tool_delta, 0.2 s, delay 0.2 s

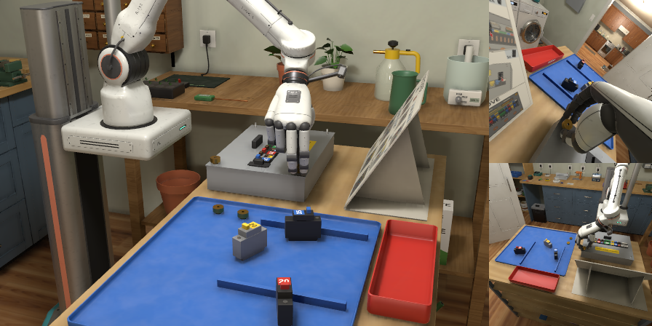R 127 501 1284, 1 100 0, -20 0 -98, 23, tips 22 43 176, 34 88 178, 9 87 178, -14 58 82, -31 58 74. Base. Camera 599, -1 36 93, 100 2 0

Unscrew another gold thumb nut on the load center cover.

R501500500499499593505t500499500i500503500m500505500r500499506l501499505 B500500500
